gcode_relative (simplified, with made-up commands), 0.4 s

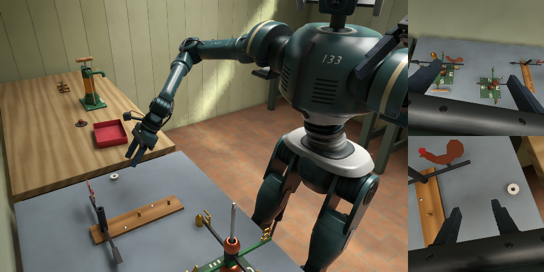R 489 -396 135, 57 -9 -81, -17 -99 -1, 51. L 363 316 603, 76 -16 -63, -23 -97 -4, 110. Base. Camera 830 498 761, -51 -70 -50, -81 59 0

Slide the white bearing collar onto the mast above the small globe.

T1 G91 G1 X7.8 Y-74.7 Z-38.8 A0.3 B1.0 C-12.9 S50.8
